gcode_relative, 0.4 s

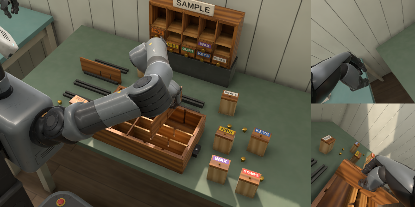R 479 -337 193, 0 -7 -100, 6 -100 7, 1, tips 16 37 123, 24 54 125, 6 54 124, -13 42 57. L 480 537 265, 0 0 -100, -97 -26 0, 20, tips 17 -29 124, 25 -65 125, 6 -65 124, -13 -40 66. Base. Camera -298 -806 1164, 56 39 -73, 57 -82 0

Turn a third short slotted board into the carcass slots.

T1 G91 G1 X-4.6 Y-27.5 Z-1.5 A0.0 B0.3 C6.0 S0.3
T1 M100 (middle) 0.0 1.0 1.0
T1 M100 (ring) -0.2 1.4 -1.2
T2 G91 G1 X0.0 Y0.0 Z0.0 A0.0 B0.0 C0.0 S20.3
